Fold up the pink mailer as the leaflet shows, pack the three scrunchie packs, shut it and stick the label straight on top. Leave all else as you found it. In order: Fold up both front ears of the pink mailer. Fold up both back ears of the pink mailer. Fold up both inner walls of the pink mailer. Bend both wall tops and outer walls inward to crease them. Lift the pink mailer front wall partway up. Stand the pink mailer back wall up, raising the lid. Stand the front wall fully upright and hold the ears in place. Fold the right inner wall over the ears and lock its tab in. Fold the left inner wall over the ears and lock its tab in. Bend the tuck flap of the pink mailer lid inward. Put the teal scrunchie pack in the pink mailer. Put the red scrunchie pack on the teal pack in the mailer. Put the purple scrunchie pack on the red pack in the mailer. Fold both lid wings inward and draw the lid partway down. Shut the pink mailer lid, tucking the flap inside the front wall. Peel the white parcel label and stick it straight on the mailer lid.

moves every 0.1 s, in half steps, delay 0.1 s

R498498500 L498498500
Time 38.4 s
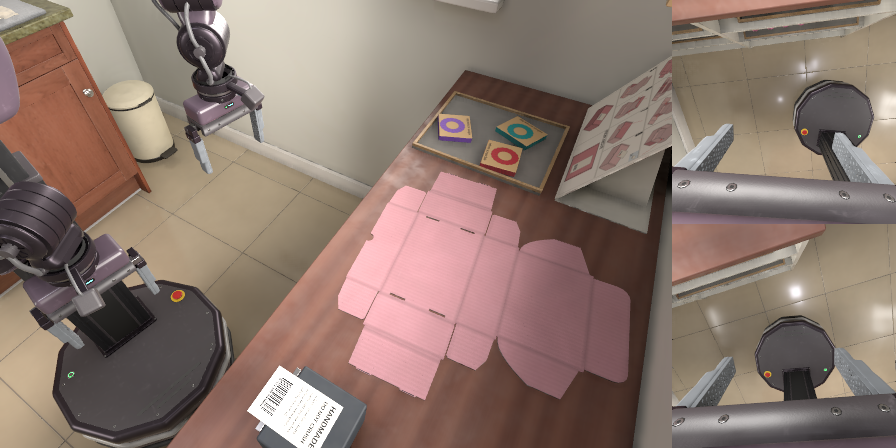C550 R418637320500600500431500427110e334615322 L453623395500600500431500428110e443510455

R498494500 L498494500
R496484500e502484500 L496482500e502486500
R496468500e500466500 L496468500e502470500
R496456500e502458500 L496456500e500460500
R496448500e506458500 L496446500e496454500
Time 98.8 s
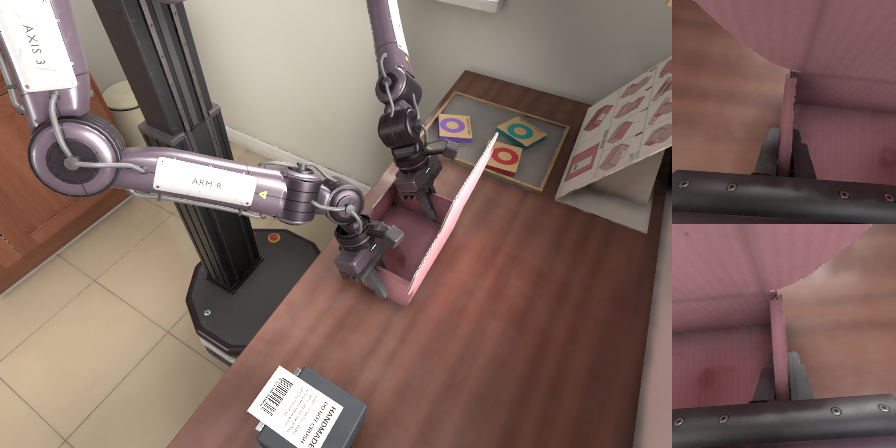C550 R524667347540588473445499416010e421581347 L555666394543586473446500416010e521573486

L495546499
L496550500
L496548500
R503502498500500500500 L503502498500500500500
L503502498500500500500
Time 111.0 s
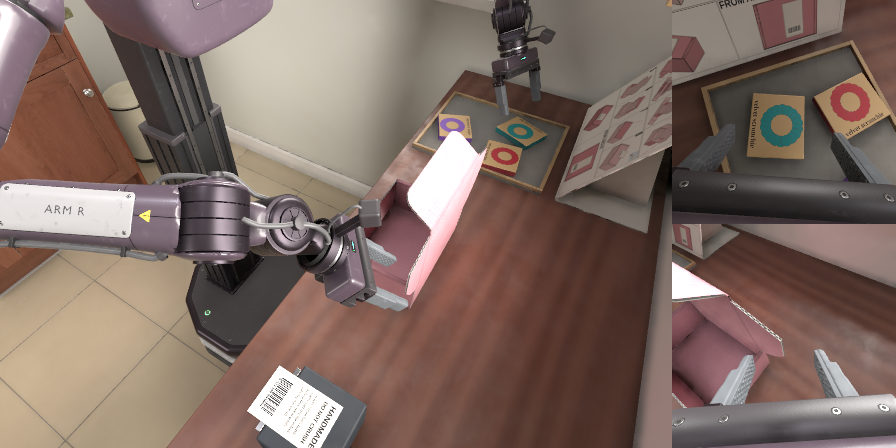C550 R523627327571570508512499401065e398574320 L619649469529585455415501447107e532560519

L511534491
L513542487503496501500
L513542490503496501500
L508538493
L501534497
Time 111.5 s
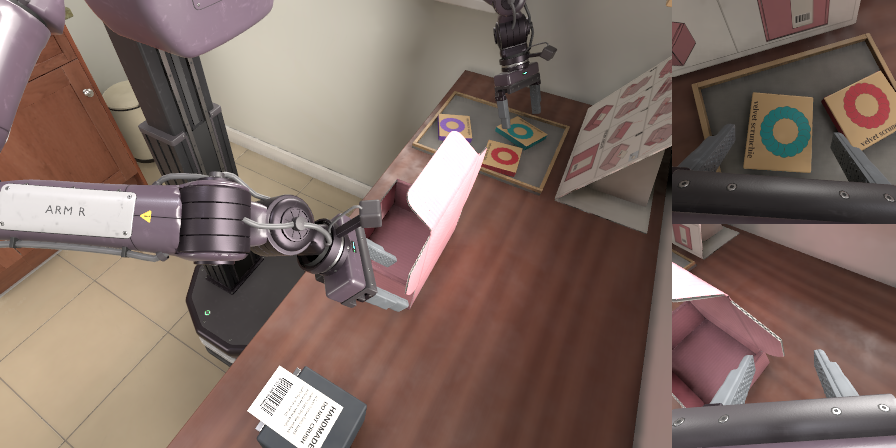C550 R523627327571570508512499401065e398574320 L622658467528586457417500445107e535565509

L497526499
L497516499
L497506499
hold
L496498500
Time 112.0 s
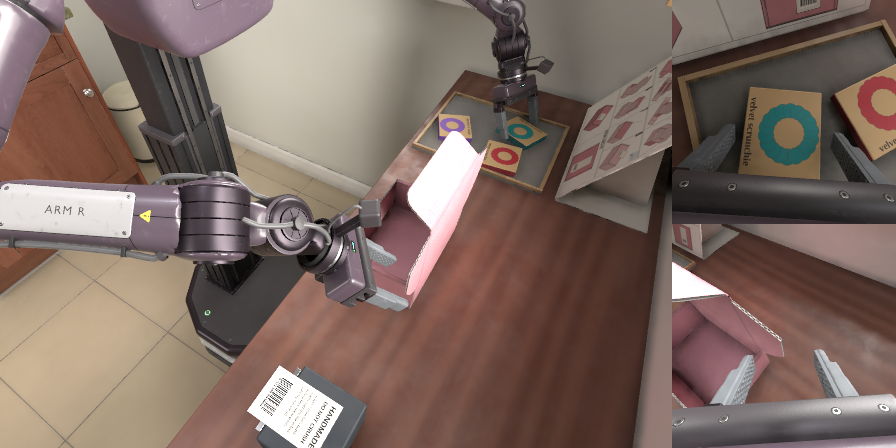C550 R523627327571570508512499401065e398574320 L623665467529586457417500445107e537568503

L496498500500500500497
hold
hold
hold
L497496499500500500497
hold
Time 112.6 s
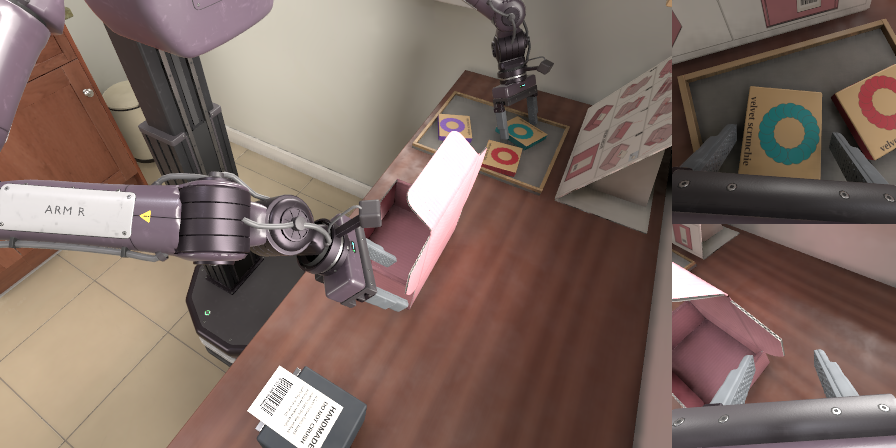C550 R523627327571570508512499401065e398574320 L623665467529586457417500445104e537569503

L496498500500500500497
hold
L496498500500500500497
hold
L496496498500498500497
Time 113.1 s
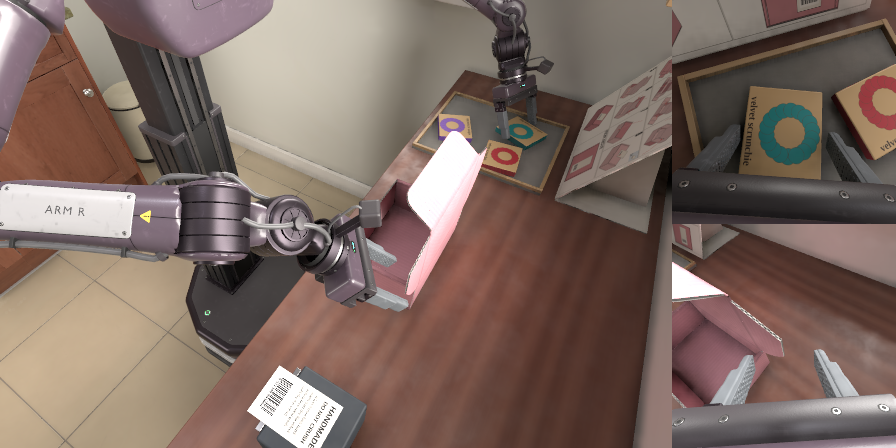C550 R523627327571570508512499401065e398574320 L623665467528586457416500445096e537568502

hold
L496496500502500499497
hold
L496498500500500500497
hold
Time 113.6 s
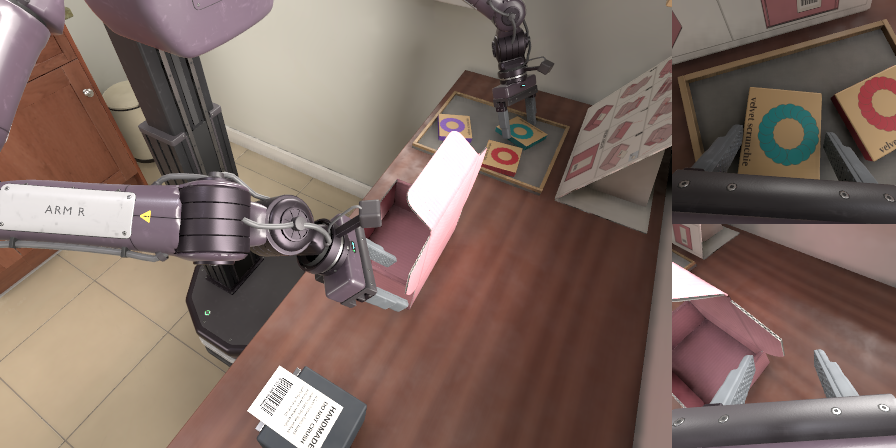C550 R523627327571570508512499401065e398574320 L623665467529586458417500445090e537568503

L497498499500500500497
hold
L496496500500500500497
hold
hold
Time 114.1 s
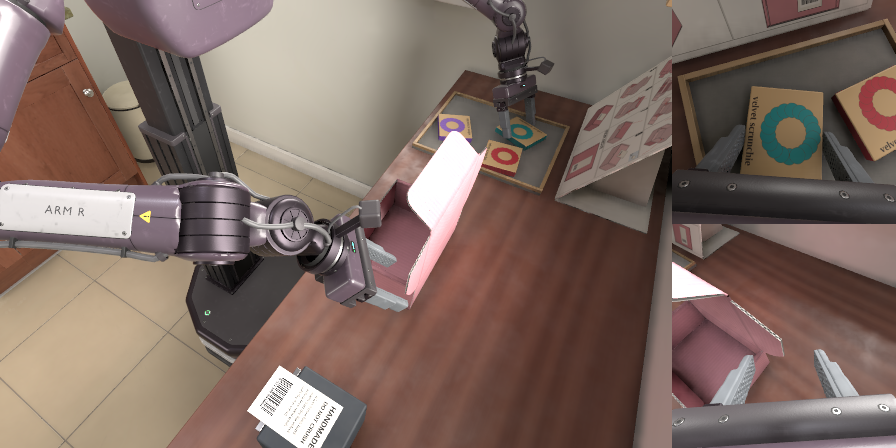C550 R523627327571570508512499401065e398574320 L623665467528586458417500444084e537568503

L497486499
L497472499
L496454500
L496444500
L496462500
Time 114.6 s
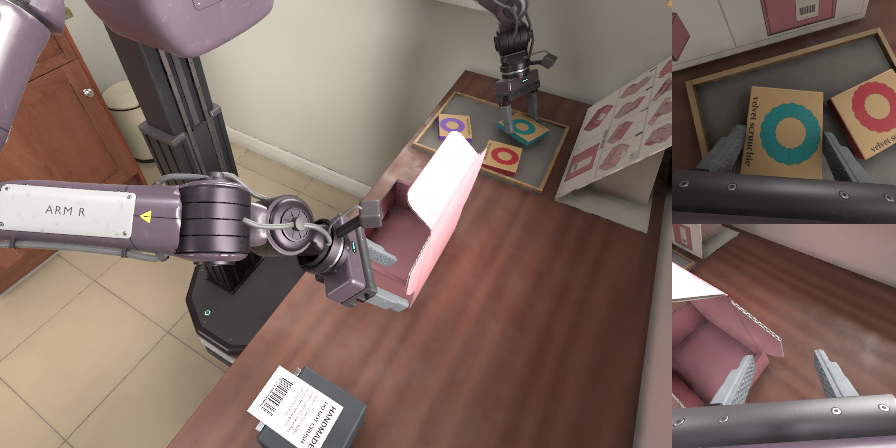C550 R523627327571570508512499401065e398574320 L623660467529586458417500444084e536566507

hold
L496498498
hold
L491496496
L469482479500496500500e478506530
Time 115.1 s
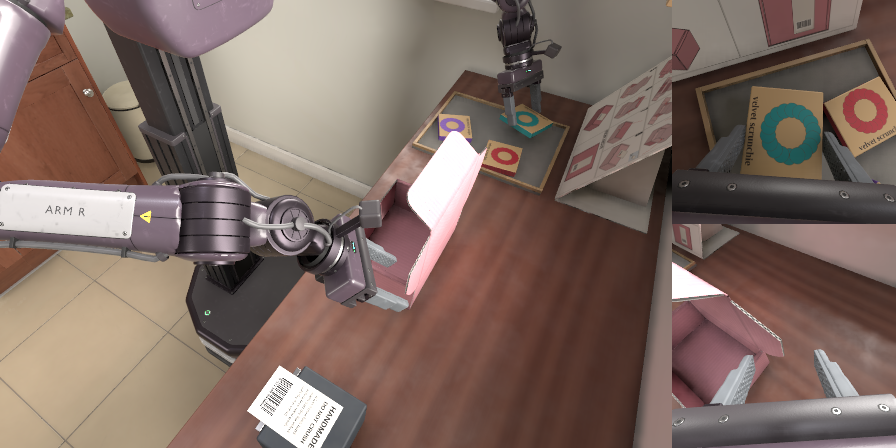C550 R523627327571570508512499401065e398574320 L623655467528586458417500444084e535564510

L445466459499490498500e462508553
L430460447499486498500e460504553
L418468435500486500500
L410480426500486500500
L408486422499486498500
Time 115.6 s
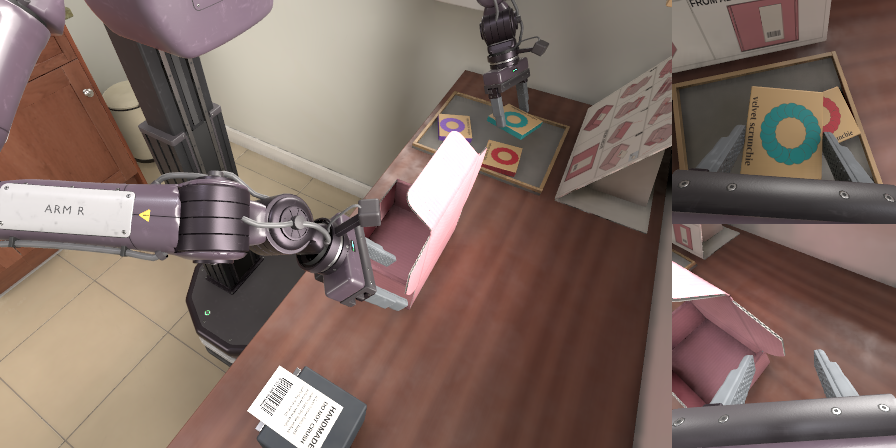C550 R523627327571570508512499401065e398574320 L608648455532586461423500437084e526564523

L405488422500488500500
L404488423500488500500
L405488424498486501500
L403490426498486501500
L406490426500488500500
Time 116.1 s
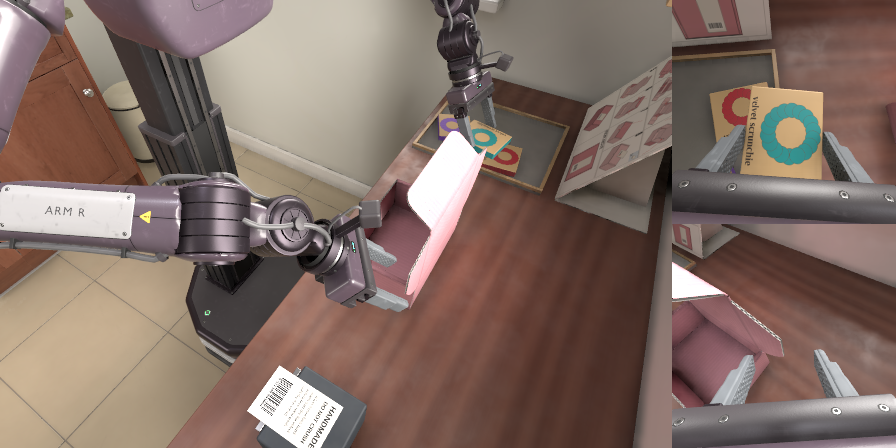C550 R523627327571570508512499401065e398574320 L582645434538586465432500427084e522568525

L408490425500488500500
L408490422500488500500e498554447
L413490419500490500500
L421494412500492500500
L430498404500492500500
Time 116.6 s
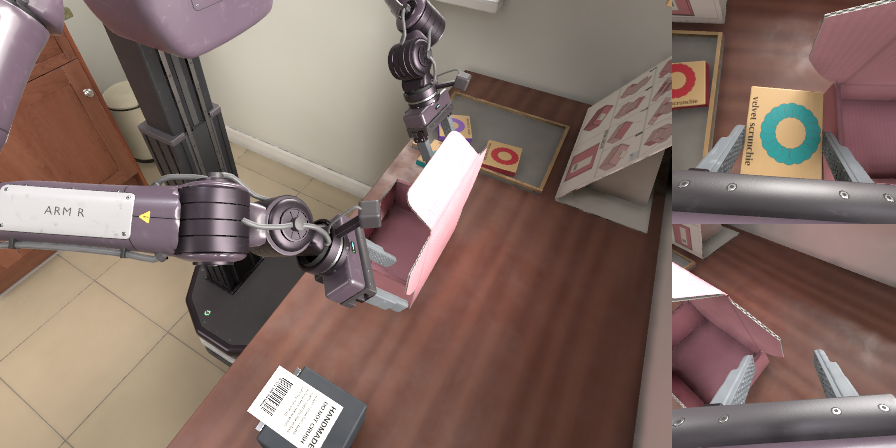C550 R523627327571570508512499401065e398574320 L557643412541586470441500419084e521582513

L437502400
L441504400500496500500
L446516404
L454538413499498498500
L466562429e532484422
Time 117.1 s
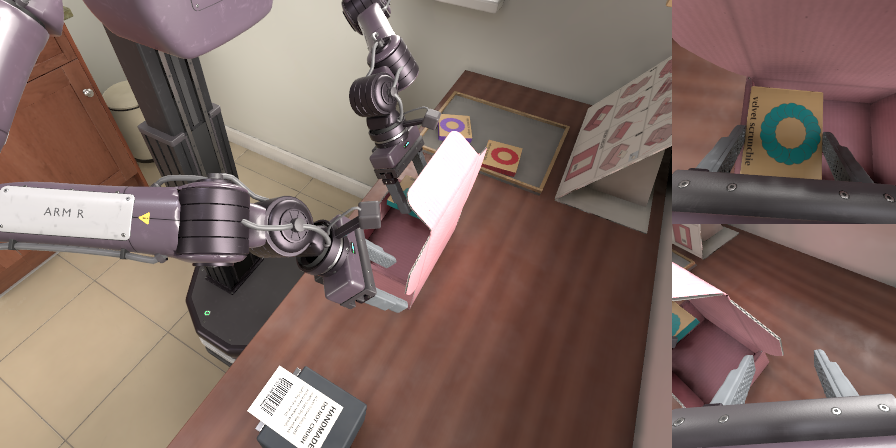C550 R523627327571570508512499401065e398574320 L539644384543586473446500416084e518595486

L482588455e530480437
L495588477498500501500e519484458
L501560495
L500530504
L499514505
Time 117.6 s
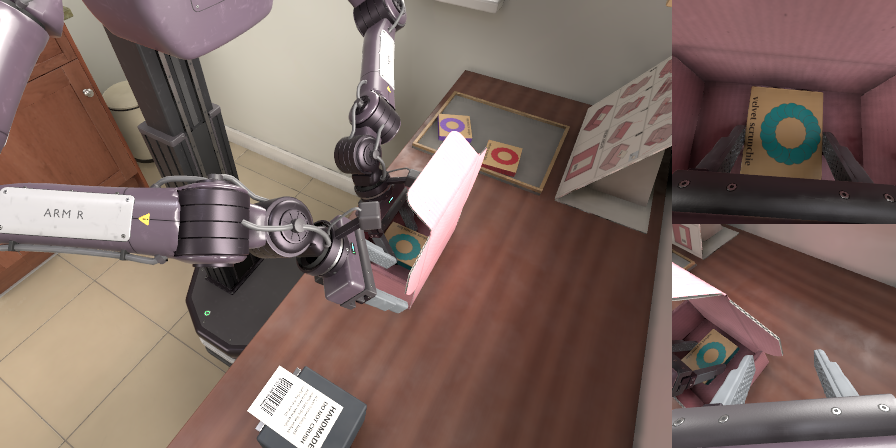C550 R523627327571570508512499401065e398574320 L535664371544586473447501415084e524591471

L500508504500500500522
L499506503
hold
L499500503
hold
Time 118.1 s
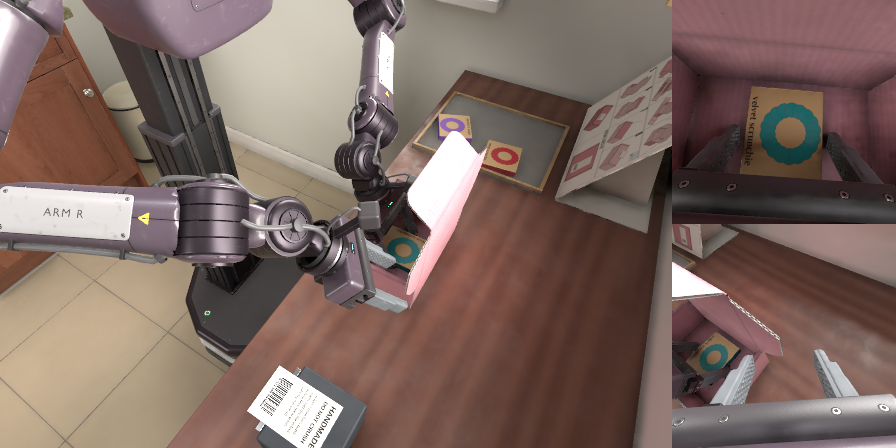C550 R523627327571570508512499401065e398574320 L535667372544586473446501416104e524591471

hold
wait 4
L500498504
hold
hold
hold
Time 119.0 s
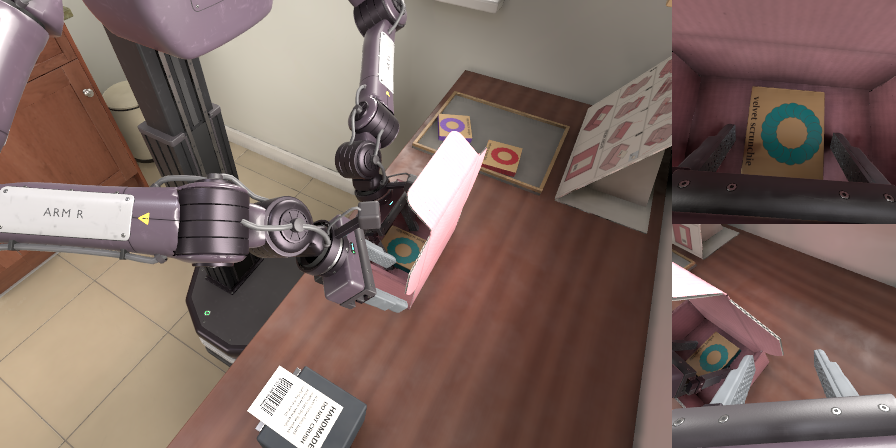C550 R523627327571570508512499401065e398574320 L535667372544586473446500416106e524591471

L494448506
L490400515
L500394535
L513412555
L532438579e472512566
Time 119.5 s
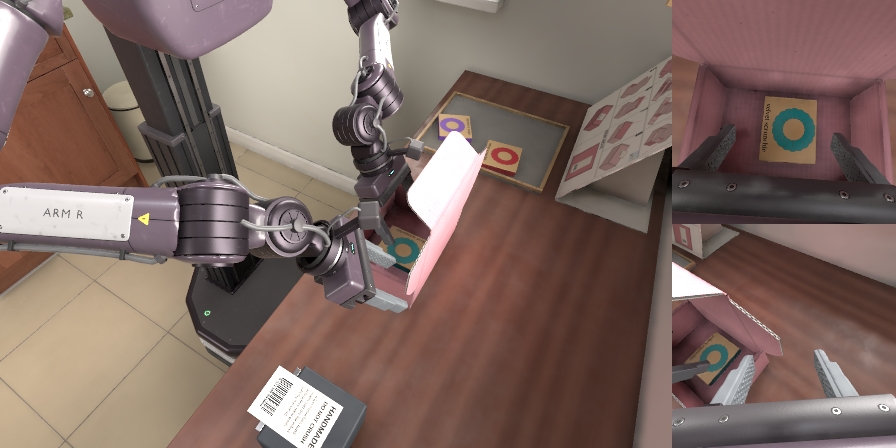C550 R523627327571570508512499401065e398574320 L534648377543586472446500416106e521594478

L547460596500498500504e478502579
L557478606
L559492609502498499500
L559496609502496499500
L560498606500496500500e508448586
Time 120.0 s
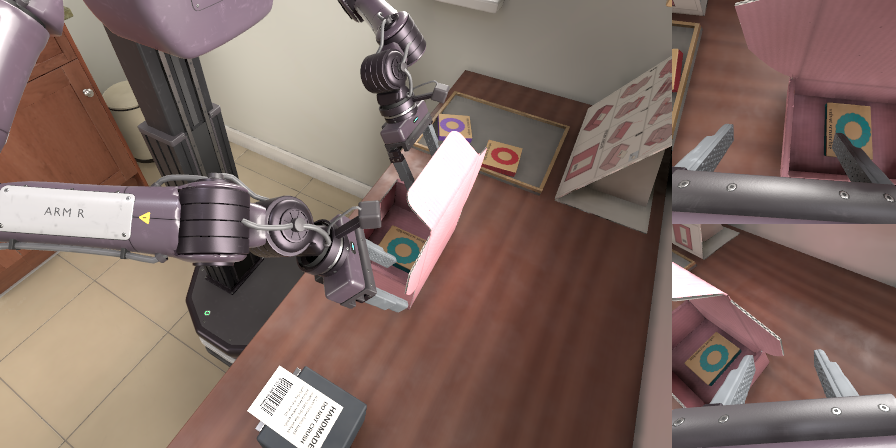C550 R523627327571570508512499401065e398574320 L548640404544586473447500415110e515593501

L566502598500496500500
L577508589500496500500
L587514574500494500500
L599518562
L604522556500494500500
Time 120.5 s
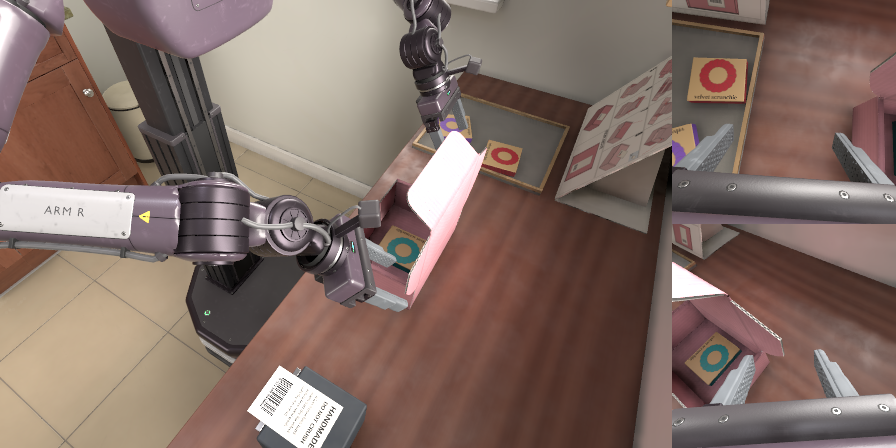C550 R523627327571570508512499401065e398574320 L570643428545586475451500413110e517578521

L605520553500494500500
L603520554502494499500e520490490
L597518551
L556510531499498498500
L513502511
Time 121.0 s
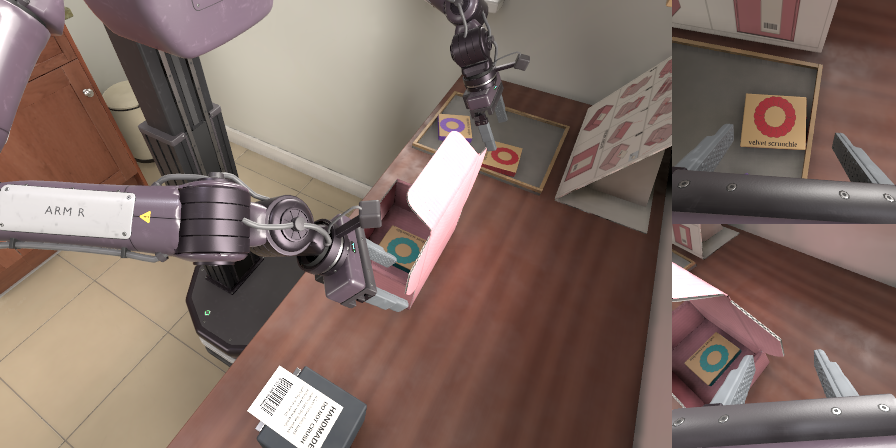C550 R523627327571570508512499401065e398574320 L599649442546586477455500411110e521575520

hold
hold
L497498499
hold
L499500498
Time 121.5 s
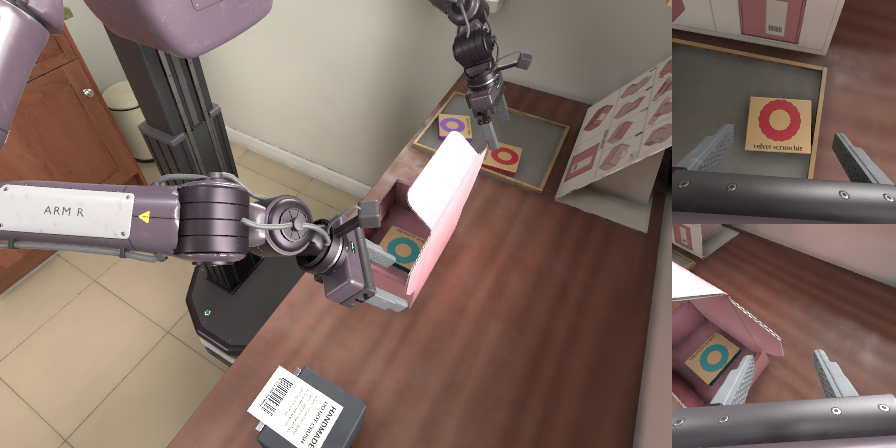C550 R523627327571570508512499401065e398574320 L599649442546586477455500411110e521574520

hold
L496498498
hold
hold
L498498501
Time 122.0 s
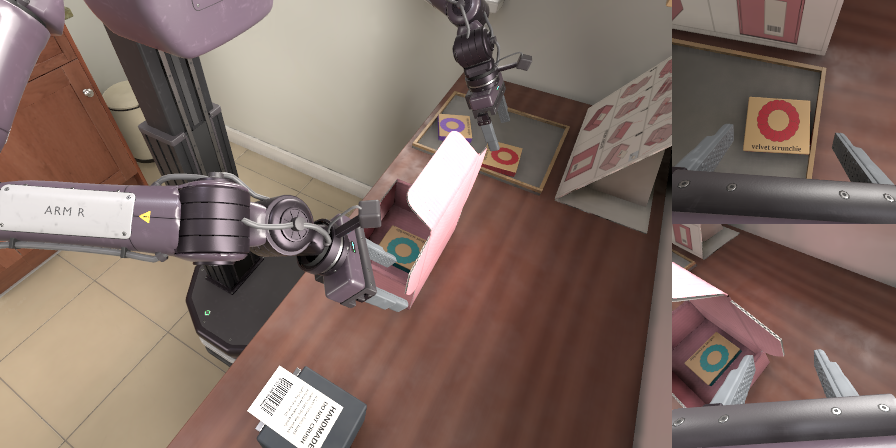C550 R523627327571570508512499401065e398574320 L598649442546586477455500411110e521575520

L503510501500498500500
L510528501
L514540501
L516544500500498500500
L511542498
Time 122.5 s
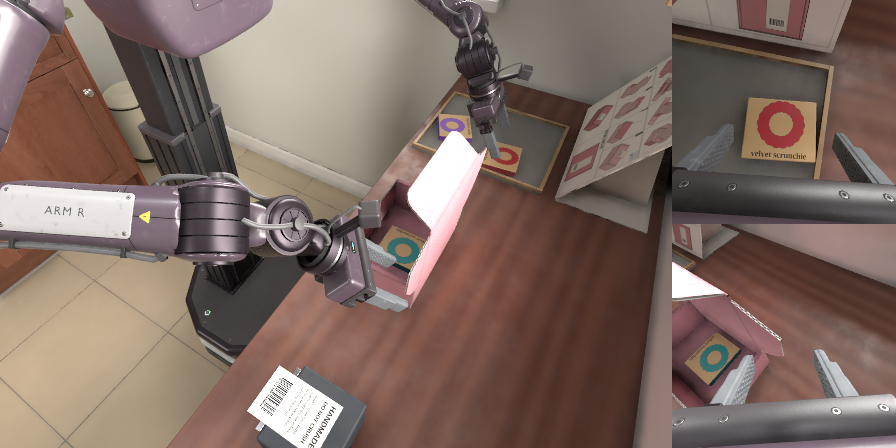C550 R523627327571570508512499401065e398574320 L602657442546586478456500410110e522578515

L506538499
L502530499
L498522501
L498512501
hold
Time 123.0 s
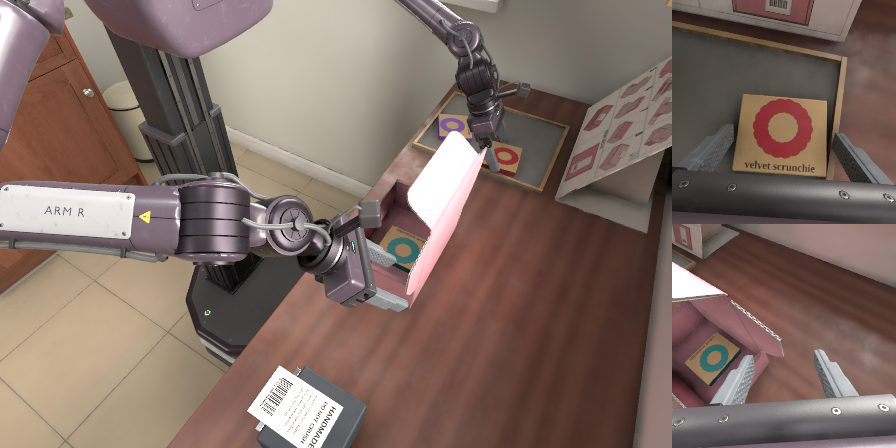C550 R523627327571570508512499401065e398574320 L603665441546586478457500410110e521581512

hold
hold
L497502502502500499497
hold
hold
hold
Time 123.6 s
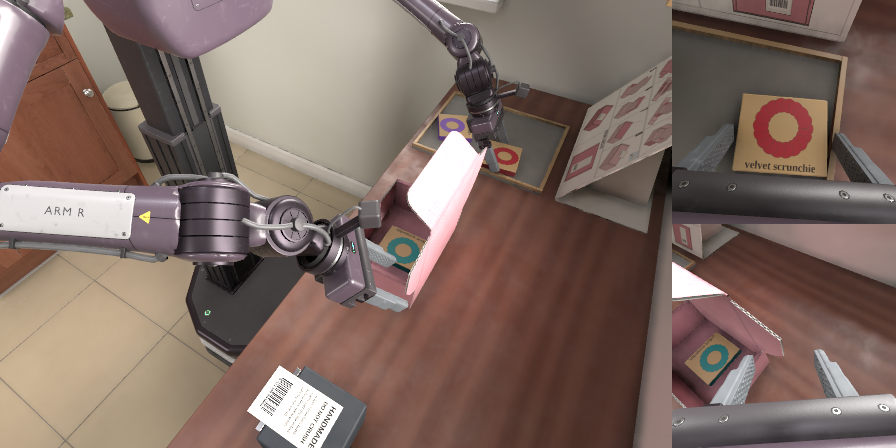C550 R523627327571570508512499401065e398574320 L603665441547585477457500410109e521581512

L497504502501500502497
hold
L498502504502500499497
hold
L498502504503500501497
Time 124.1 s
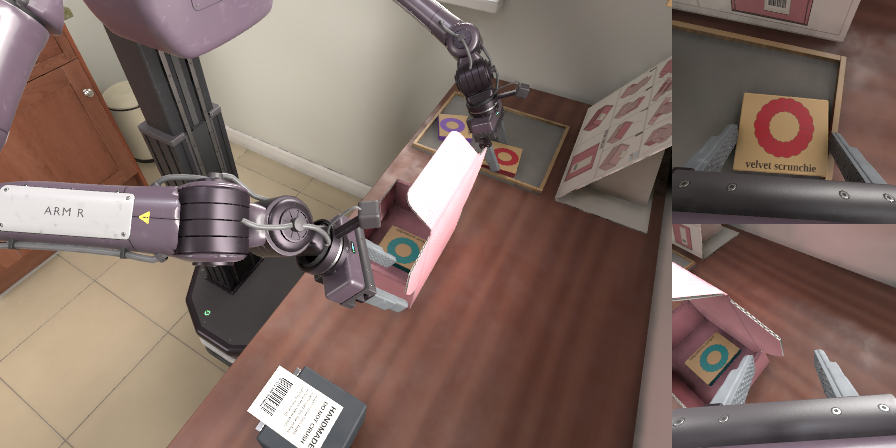C550 R523627327571570508512499401065e398574320 L603665441547585477457499410101e521581512

hold
L497502502502500499497
hold
L497496502
L498486504
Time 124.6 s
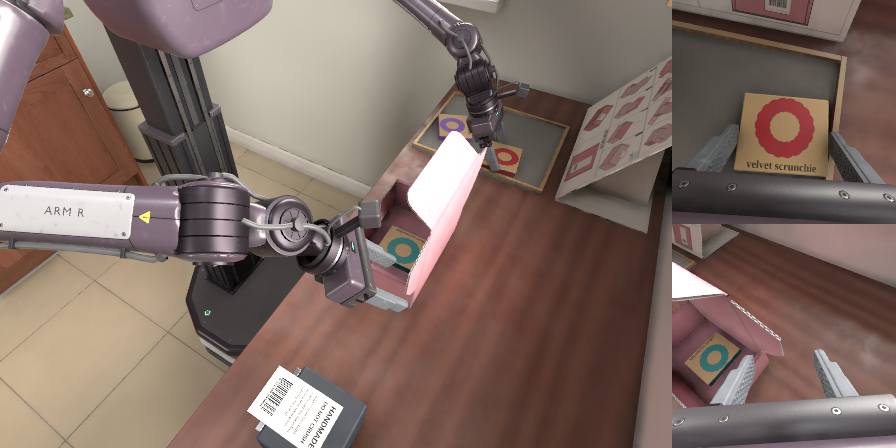C550 R523627327571570508512499401065e398574320 L603665441547586477457500410099e521581512

L499466503
L498446501
L500450500
L498474501
hold
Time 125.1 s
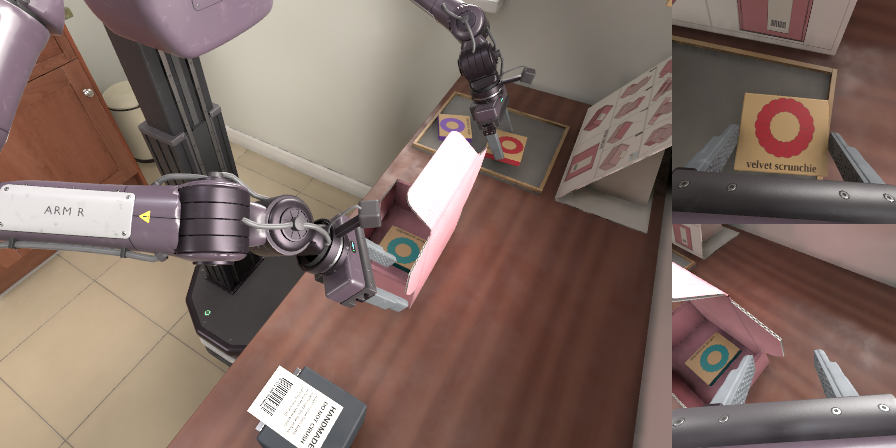C550 R523627327571570508512499401065e398574320 L603655441547586478457500410099e522579515

hold
L465476477500502500500
L427454453500504500500e496494512
L409456447500506500500
L406470445500506500500
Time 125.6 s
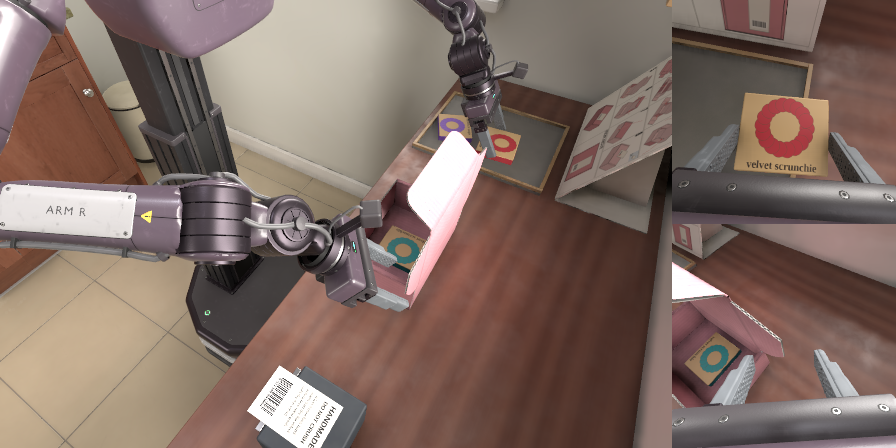C550 R523627327571570508512499401065e398574320 L590648433546586477454500411099e521577518

L406480442500506500500
L405486441500506500500
L405486441500506500500
L405486441500506500500
L408488434500506500500e494534459
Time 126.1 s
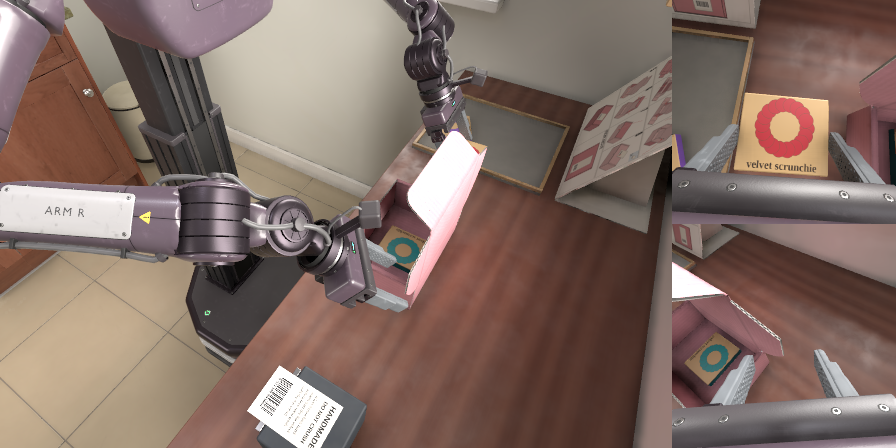C550 R523627327571570508512499401065e398574320 L566644418545586474450501414099e517583515

L416490427e496538447
L429494419500504500500e495542430
L438498409e498540419
L443502406e502532415
L446506407498502501500e508520413
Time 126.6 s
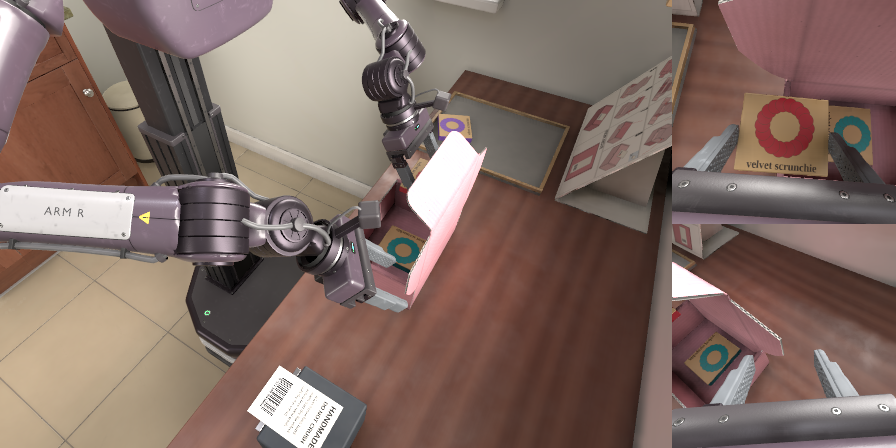C550 R523627327571570508512499401065e398574320 L546643395544586473447501415099e516593499

L451522413e517506417
L458538420e522494421
L471562438
L486578457
L496562482
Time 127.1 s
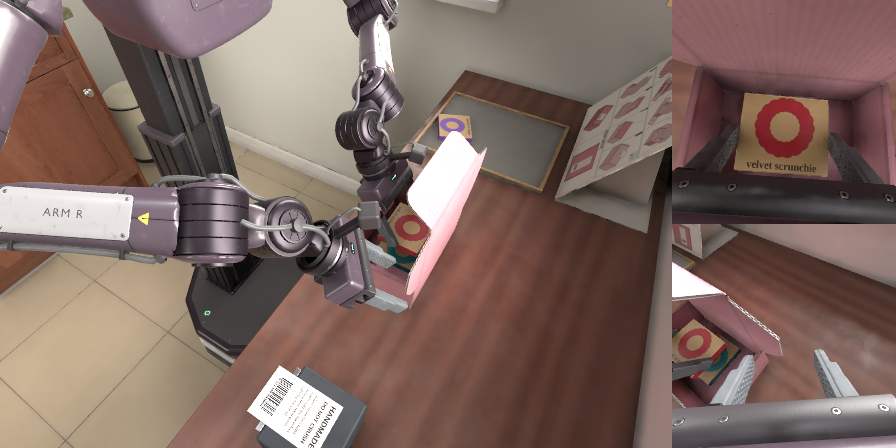C550 R523627327571570508512499401065e398574320 L535654373544586473446501416099e521594477

L499536498
L500520504
L500512504500500500511
L499506503
hold
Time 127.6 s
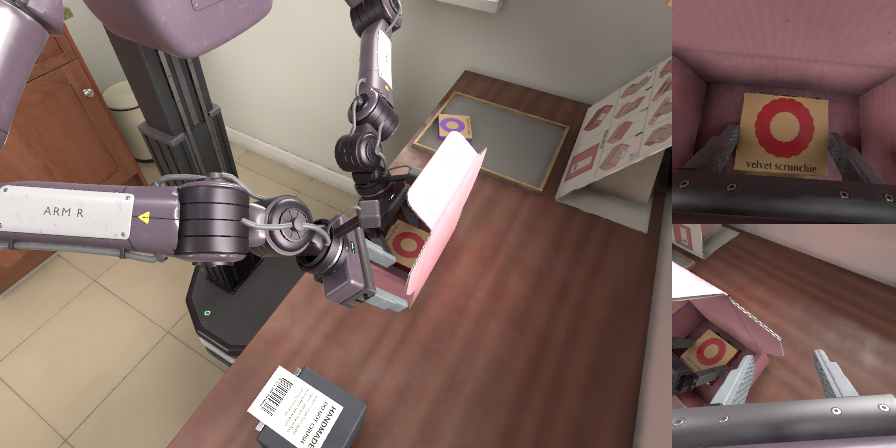C550 R523627327571570508512499401065e398574320 L535662372544586473446500416099e522593473

L499504503
hold
hold
hold
hold
hold
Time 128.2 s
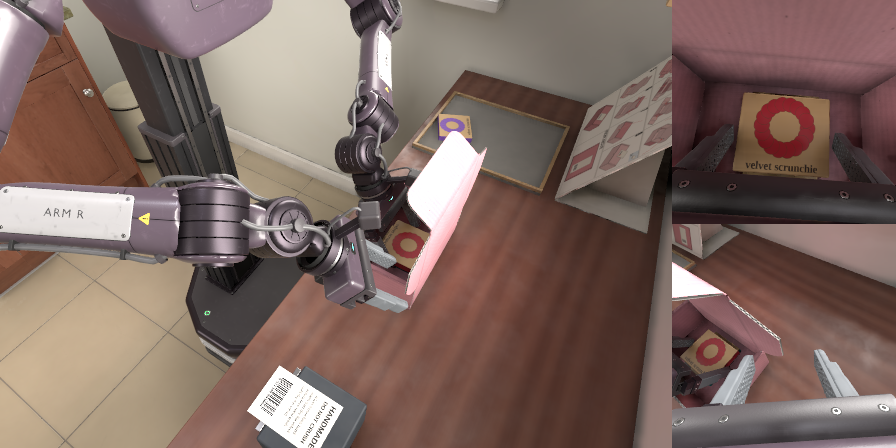C550 R523627327571570508512499401065e398574320 L535663372544586473446501416110e522593473

hold
hold
hold
L500498504
L501498506
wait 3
L493450511
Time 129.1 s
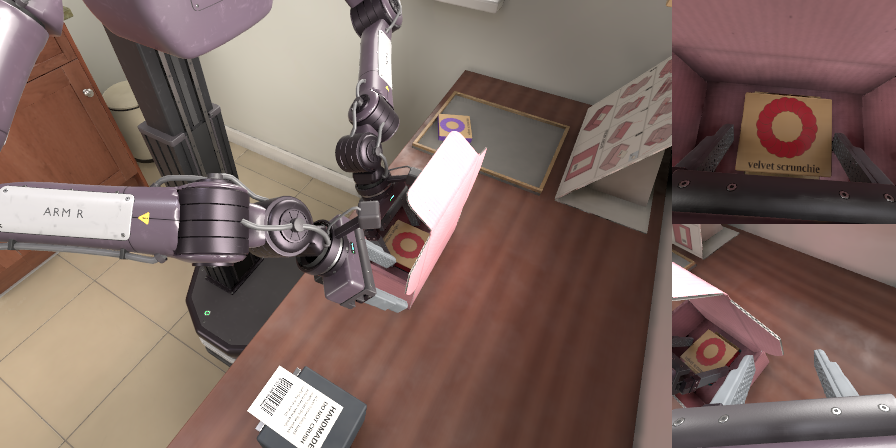C550 R523627327571570508512499401065e398574320 L535663372544586473446501416110e522593473

L491404524
L505404551
L523426573e469516564
L543452593500496500500e470508574
L555474605500492500500e473500582
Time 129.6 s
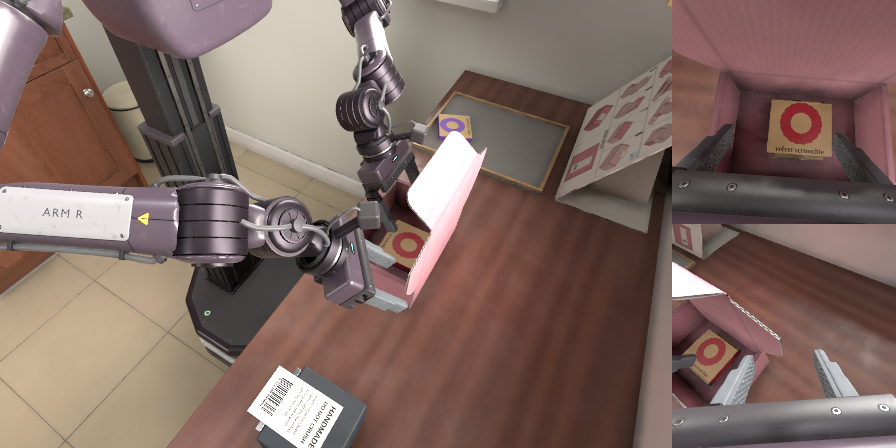C550 R523627327571570508512499401065e398574320 L536644382543586472446500416110e517596485

L559488612500488500500e476490583
L561496612500486500500
L561500612500486500500
L559500612502486499500
L553506613502484499500e497450577
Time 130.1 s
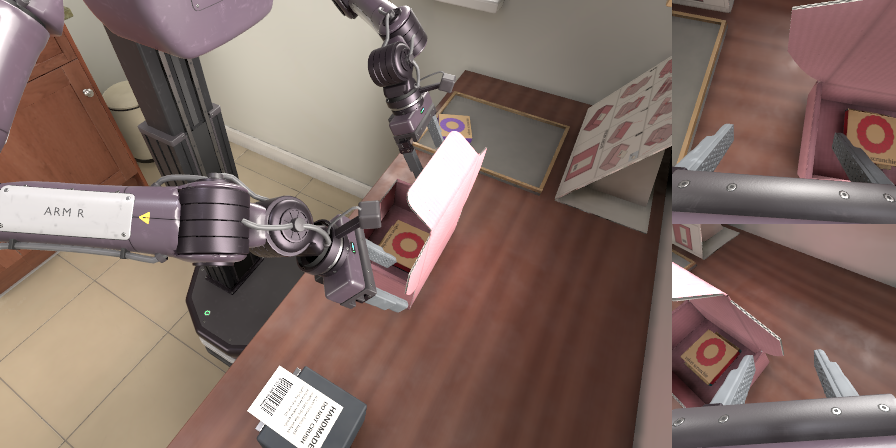C550 R523627327571570508512499401065e398574320 L553640412546586477455500411110e510592509

L549510615500482500500
L546514617500482500500
L540518619500482500500
L540520619499480498500e504412561
L540520619502480499500
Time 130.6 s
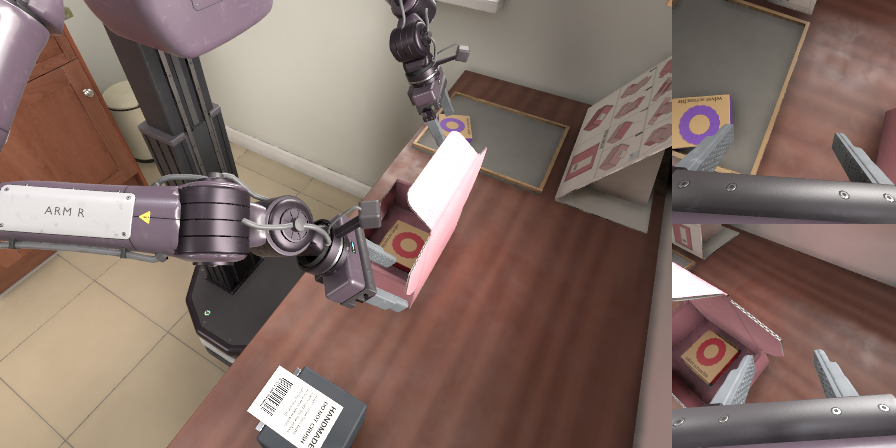C550 R523627327571570508512499401065e398574320 L566644444549586485470500405110e509574531

L540518619502482499500
L536516609500482500500
L522510566
L505502520
hold
